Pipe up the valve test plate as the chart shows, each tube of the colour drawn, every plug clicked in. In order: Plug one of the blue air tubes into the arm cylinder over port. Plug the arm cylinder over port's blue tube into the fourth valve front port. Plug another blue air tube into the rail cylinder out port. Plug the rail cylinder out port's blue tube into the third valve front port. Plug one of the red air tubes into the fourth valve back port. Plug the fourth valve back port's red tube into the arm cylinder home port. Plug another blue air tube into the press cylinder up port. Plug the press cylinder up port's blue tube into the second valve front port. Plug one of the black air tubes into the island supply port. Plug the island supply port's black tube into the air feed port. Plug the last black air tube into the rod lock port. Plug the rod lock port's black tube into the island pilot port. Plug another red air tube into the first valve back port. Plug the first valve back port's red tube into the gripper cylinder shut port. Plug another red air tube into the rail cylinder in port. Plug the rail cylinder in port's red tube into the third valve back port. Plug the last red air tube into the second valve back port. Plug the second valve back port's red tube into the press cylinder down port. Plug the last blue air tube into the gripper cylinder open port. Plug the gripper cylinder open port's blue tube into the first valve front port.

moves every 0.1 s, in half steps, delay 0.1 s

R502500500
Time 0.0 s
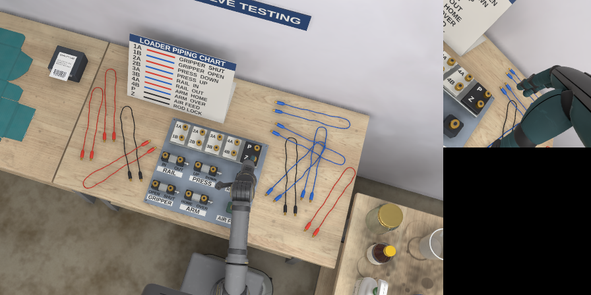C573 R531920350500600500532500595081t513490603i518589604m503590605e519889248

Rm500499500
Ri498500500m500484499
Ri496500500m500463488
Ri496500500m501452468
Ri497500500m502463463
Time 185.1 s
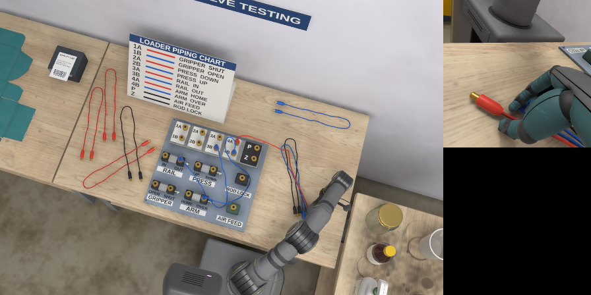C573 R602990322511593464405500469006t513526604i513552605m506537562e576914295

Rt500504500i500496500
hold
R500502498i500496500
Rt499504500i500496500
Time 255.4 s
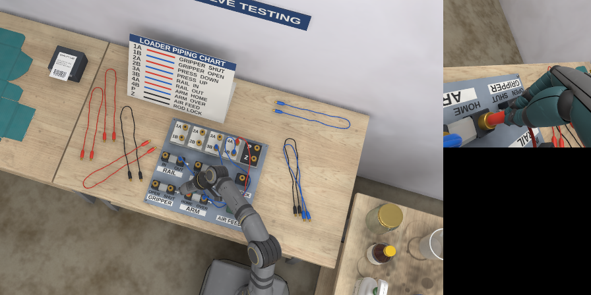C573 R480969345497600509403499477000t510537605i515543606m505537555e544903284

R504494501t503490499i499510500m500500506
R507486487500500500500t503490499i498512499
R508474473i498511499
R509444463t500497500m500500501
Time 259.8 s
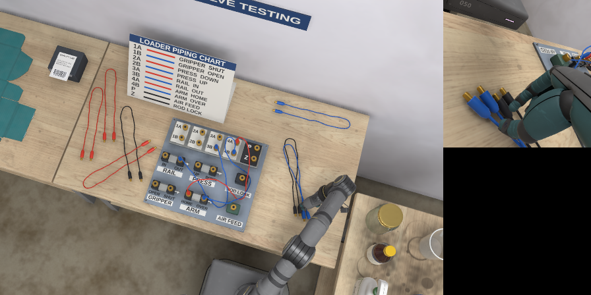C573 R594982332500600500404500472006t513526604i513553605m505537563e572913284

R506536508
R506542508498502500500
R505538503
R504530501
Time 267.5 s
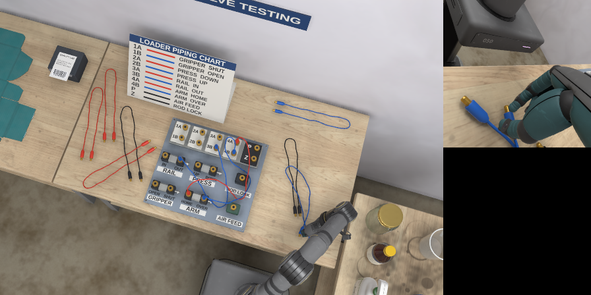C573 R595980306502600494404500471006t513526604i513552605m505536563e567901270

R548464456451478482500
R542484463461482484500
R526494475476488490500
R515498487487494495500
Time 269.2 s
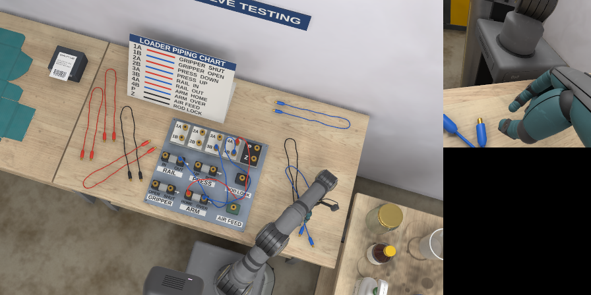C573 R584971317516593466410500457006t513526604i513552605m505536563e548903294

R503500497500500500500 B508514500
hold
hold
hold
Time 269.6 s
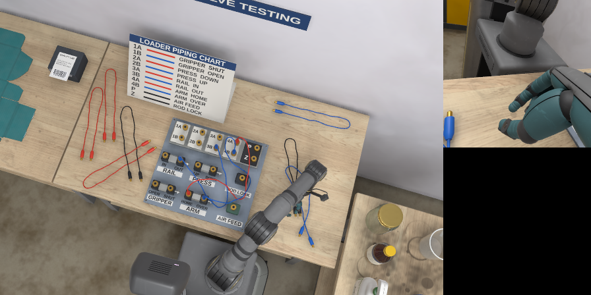C573 R578971324516592465410500457006t513526604i513552605m505536563e542903301

hold
R508500494491496496500
R521500482482490490500
R539504466467482482500
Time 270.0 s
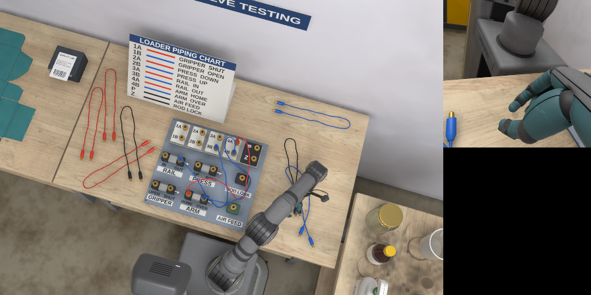C573 R578971323516592465410500457006t513526604i513552605m505536563e542903301

R552510453457478475500
R552534453451476472500
R542556461454476470500
R526568475468482478500
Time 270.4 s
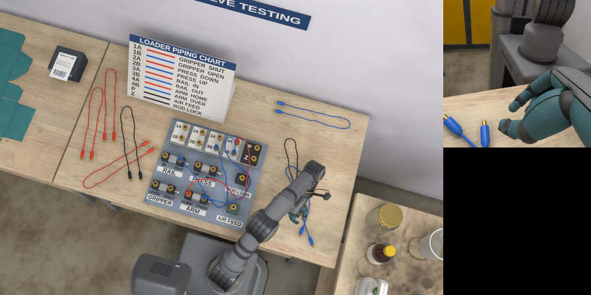C573 R586972317531581450415500448006t513526604i513552605m505536563e543906304

R513564489
R505542495
R500522500498498500500
hold
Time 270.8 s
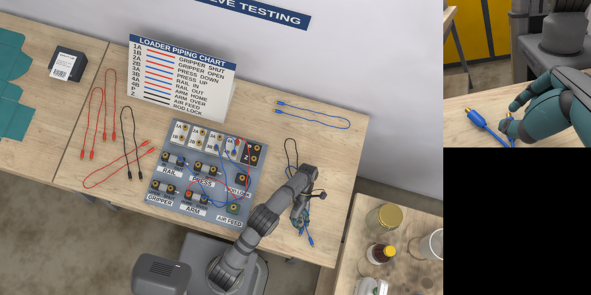C573 R589981313542570442419500442006t513526604i513552605m505536563e544911309

hold
R500500500
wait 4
R502500500
hold
hold
hold
R505494495505508503500t500496500i500505500
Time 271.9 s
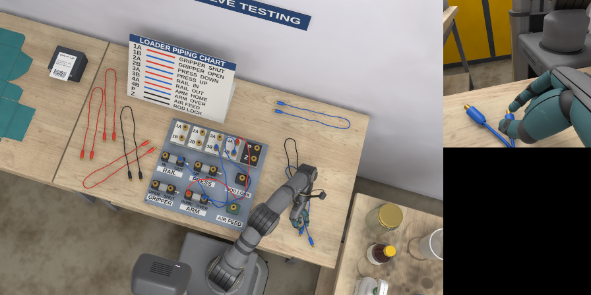C573 R590983313542569442419500441006t513526604i513552605m505536563e545912309

R513490491511520507500
R523490483522536511500
R532492477529548515500
R530498476530546513500
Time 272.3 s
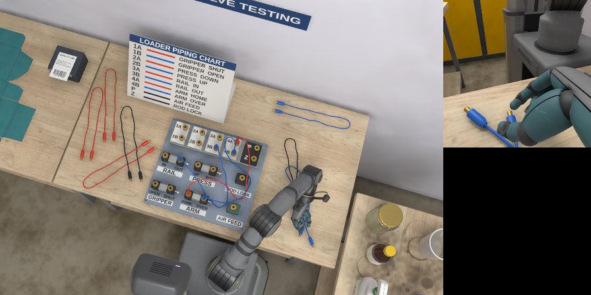C573 R590982312538572442416500446010t513523604i513556605m505536563e547912308

R525500481524536510500
R513502491515520506500
hold
hold
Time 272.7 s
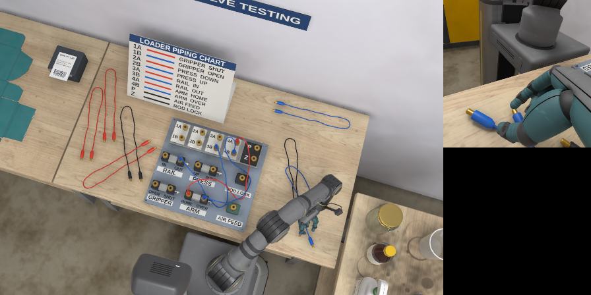C573 R594982309518583447405500468012t513522604i513557605m505536563e552912303

hold
R504506491
R507512481
R509520471
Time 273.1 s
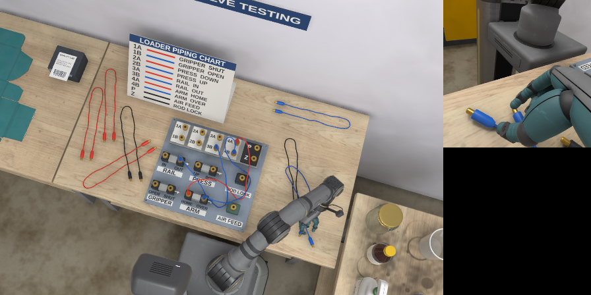C573 R595983309517584448405500469012t513522604i513557605m505536563e553913303

R510526465
R510532465
R510534467
R508530475
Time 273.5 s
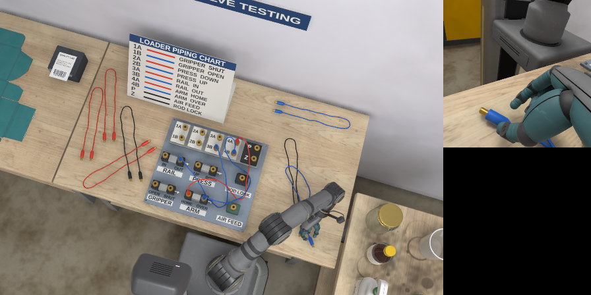C573 R596987303517584448405500469012t513522604i513557605m505536563e554913302

R506524485
hold
hold
Ri500501500
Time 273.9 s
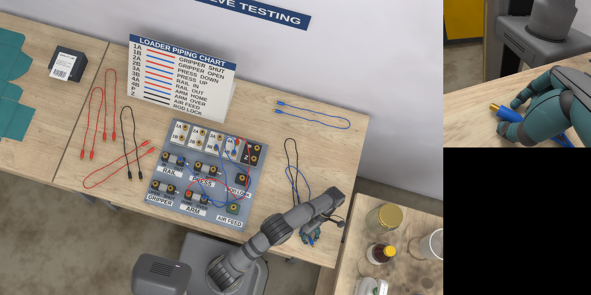C573 R597991301517584448405500469011t513523604i513557605m505536563e555914302

Rt500504499i500497499m500500499
Rt500507499i501494499m500500497
hold
Rm500500497
Rt499503500i500498500m500500497
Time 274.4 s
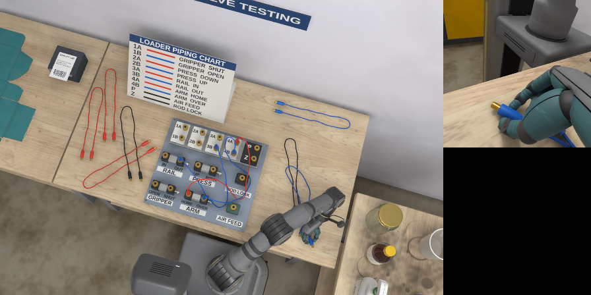C573 R597991301517584448405500469004t514527603i514552604m505536560e555914302

Rt499503499i500497499
Rt499504499m500500497
Ri500497499
R500496500t499504499m500500497
R498476500503502497500
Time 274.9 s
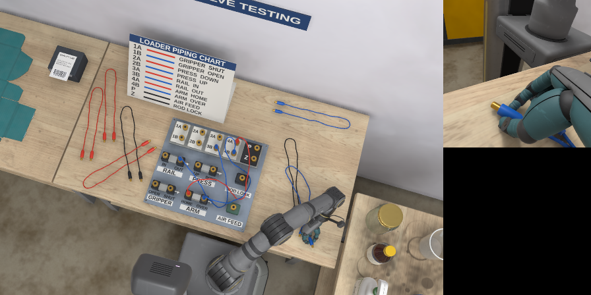C573 R597991301517584448405500469004t514528603i514551604m506536557e555914302

R498450500508504492500t499503499i500498500m500501498
R493424502519512482500t500500501i500500501m500501500
R487414509527524474500m500501501
R476428521533540473500t500501500i500499500m500500502
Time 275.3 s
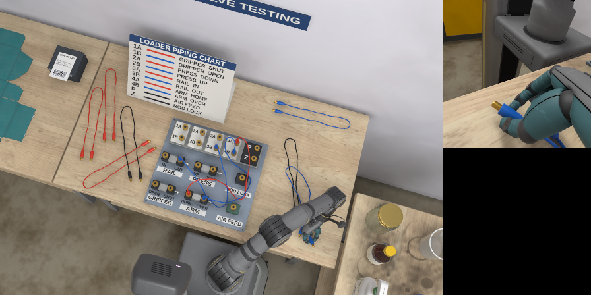C573 R597985301519585451404505471004t513528603i513552605m506537554e553909299

R465452535537554476500t500503499i500497499m500500502
R451476550537562482500
R442490562538568488500m500500501
R434496571534570496500
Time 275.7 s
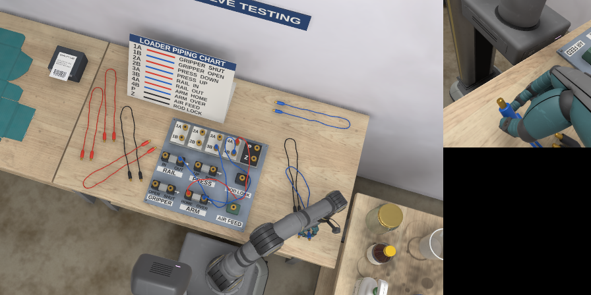C573 R592976306521590462403522499004t513528604i513552605m506537556e545900291

R433498574533574502500t500503499i500497499
R433498574527574508500t501504499i501496499
R433498574523576514500t501505499i501495499m500500499
R436498571520576519500i501494499
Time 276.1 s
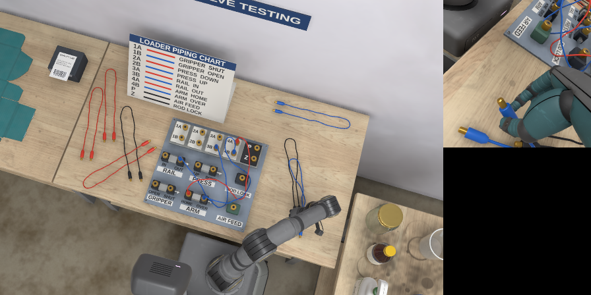C573 R581976317510596473411521540003t513528604i513552605m506537556e539896287

R441500566517576523500t500505499m500500498
R452506556512574528500
R463518545505570530500t500506498
R477544529498560534500i501494498m500501499
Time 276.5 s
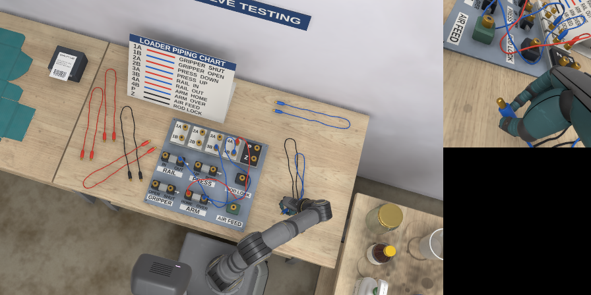C573 R571976328490598483434506575003t513529604i513551605m506537555e535893284

R488568518491548537500
R498578510488530532500t500504499i500496499
R501572506488514524500t500503500i500498500m500499501
R501550502493504513500m500499502
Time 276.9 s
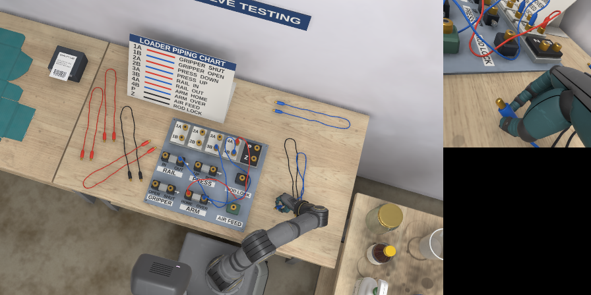C573 R567982332469594486457499590003t513529604i514551605m506538554e540896287

R500526502i500497499m500499503
Rt501504499i501495499
hold
hold
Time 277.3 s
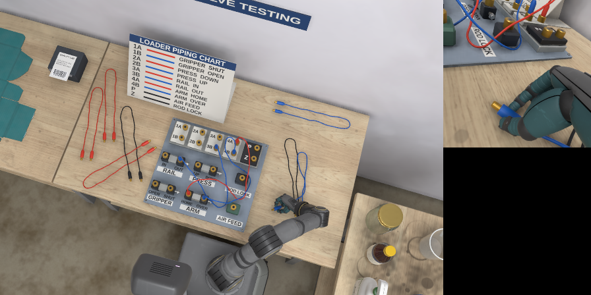C573 R567990333461591484460499592003t513528604i513552605m506537556e544899290

hold
hold
Rt500502499i500498499
Rt500501500i499500500
Rt500499500i500501500
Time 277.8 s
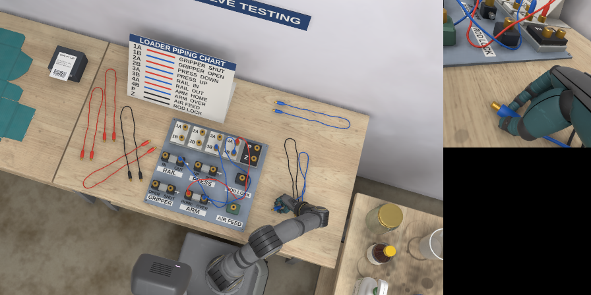C573 R567990333461591484460499592003t514528604i513551606m506537557e544899290

Rt500498500i500502500
Rt500497500i500502500
Rt500497500i500503500
Rt500496500i500504500m500500501
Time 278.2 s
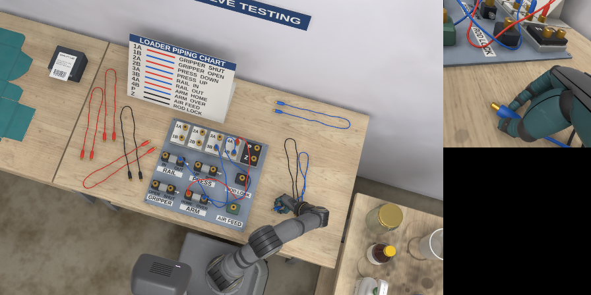C573 R567990333461591484460499592006t514526604i513553606m506537557e544899290

Ri500503500m500499503
hold
Rt499499500m500499503
hold
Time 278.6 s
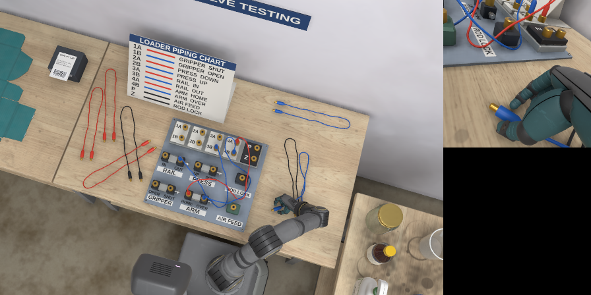C573 R567990333461591484460499592011t513523604i513557606m506536559e544899290

R502498500m500500502
hold
R502496500
R500486500m499501501
R500468500498500501500
R513452507495500511500
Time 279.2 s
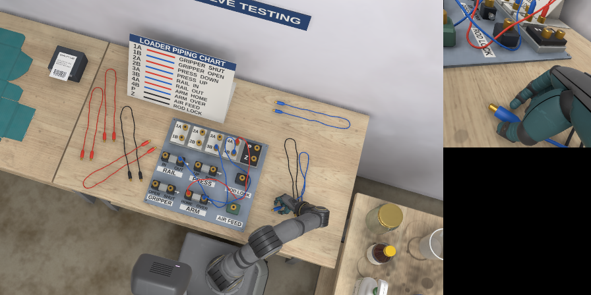C573 R567989333461591484460499592012t513522605i513557606m505536562e544899290

R535444517488500526500
R561452529482500541500
R582472536476500550500
R576496533479500546500t500501500i499498500
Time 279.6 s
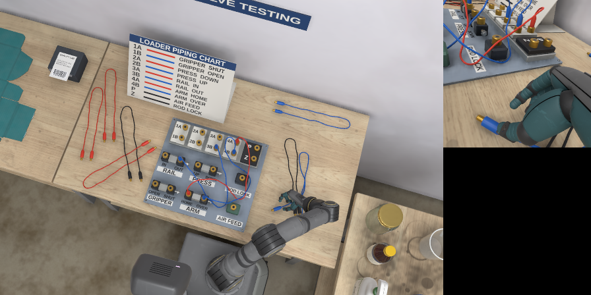C573 R572981335449583478460500592012t513522605i513557606m505536562e547902292

R555520521483500535500t500505499i500494499m500500499
R526526510491500520500t500502500i500497500m501500500
R510520502t500502499i500497499
Rt501505499i501494499m500500499
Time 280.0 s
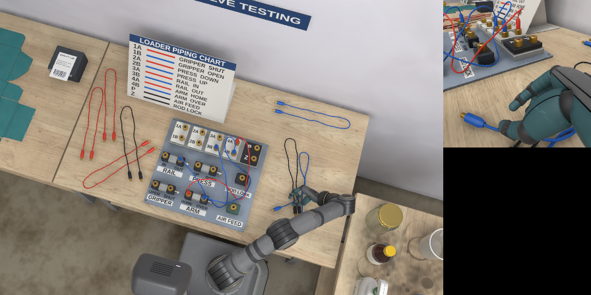C573 R580982338434569471460501592007t513525604i513554605m505536562e560916298

Rt500499500i500499500m500500501
Rt500503499i500496499m500500499
Rt499499501i499502501m500500501
R498502500t500501500i500498500
R487508495500504500500t501504499i501495498m500500498
R476518490500508500500t500499500i500502500m500500501e485482501
